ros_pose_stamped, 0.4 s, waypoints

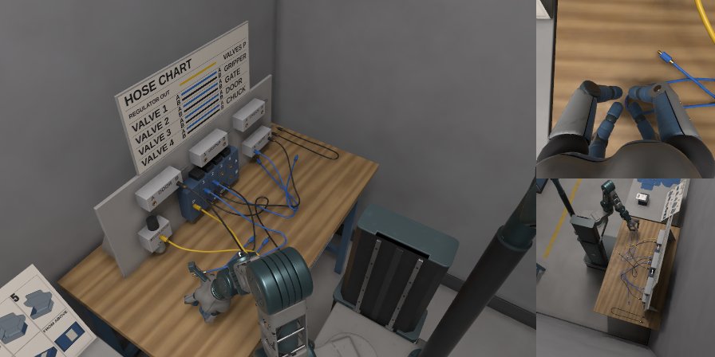R 94 -438 73, 0 -49 -87, -71 61 -35, 22, tips 0 -20 157, 20 0 157, 0 20 157, -20 0 157. Base. Camera 506 41 1146, -61 -39 -69, -54 84 1
pose: {position: {x: 0.0936, y: -0.4379, z: 0.0729}, orientation: {x: 0.371, y: -0.893, z: 0.236, w: 0.097}}
gripper: {position: 0.0217}
thumb: {thumb_x: 0.0000, thumb_y: -0.0204, thumb_z: 0.1570}
index: {index_x: 0.0199, index_y: 0.0000, index_z: 0.1574}
middle: {middle_x: 0.0000, middle_y: 0.0203, middle_z: 0.1571}
ring: {ring_x: -0.0201, ring_y: 0.0000, ring_z: 0.1572}
base: {forward: 0.0000, left: 0.0000, turn_left: 0.000}

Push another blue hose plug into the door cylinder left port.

pose: {position: {x: 0.0923, y: -0.4389, z: 0.0272}, orientation: {x: 0.371, y: -0.893, z: 0.237, w: 0.099}}
gripper: {position: 0.0222}
thumb: {thumb_x: 0.0000, thumb_y: -0.0204, thumb_z: 0.1569}
index: {index_x: 0.0202, index_y: 0.0000, index_z: 0.1574}
middle: {middle_x: 0.0000, middle_y: 0.0205, middle_z: 0.1571}
ring: {ring_x: -0.0203, ring_y: 0.0000, ring_z: 0.1572}
base: {forward: -0.0001, left: 0.0000, turn_left: 0.000}
